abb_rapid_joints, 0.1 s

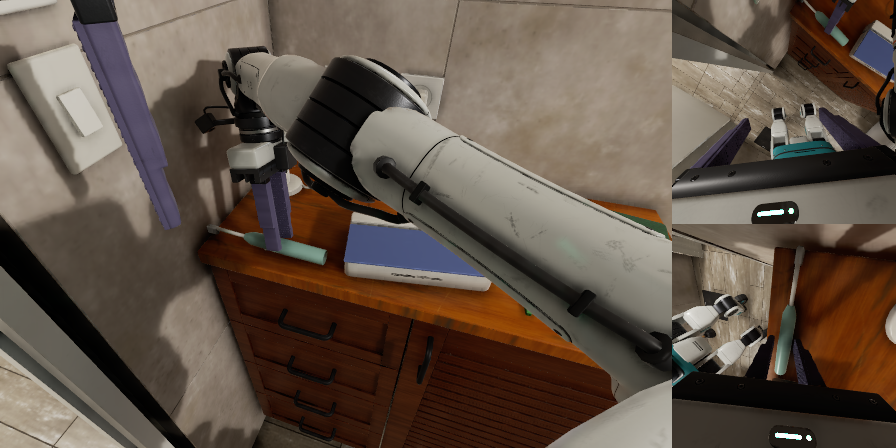R joints 99 -18 135 28 50 96 131, 570 -148 35, -29 5 -95, 69 -68 -25, 36. L joints 135 20 -94 93 -47 99 -105, 355 50 303, 0 0 -100, 0 -100 0, 128. Torso joints 328. Camera 145 -39 445, 67 -34 -66, -45 -89 0
T_ROB_R: MoveAbsJ [99.0,-17.7,135.2,28.4,50.1,96.4,130.7], vmax, fine, tool0;
T_ROB_R: g_MoveTo 35.5;
T_ROB_L: MoveAbsJ [134.8,20.3,-94.1,93.0,-47.3,99.0,-105.2], vmax, fine, tool0;
T_ROB_L: g_MoveTo 128.0;
Set_torso [328.2];

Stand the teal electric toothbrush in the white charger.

T_ROB_R: MoveAbsJ [97.9,-17.7,135.0,28.1,50.3,95.5,130.8], vmax, fine, tool0;
T_ROB_L: MoveAbsJ [134.8,20.3,-94.1,92.9,-47.3,99.0,-105.2], vmax, fine, tool0;
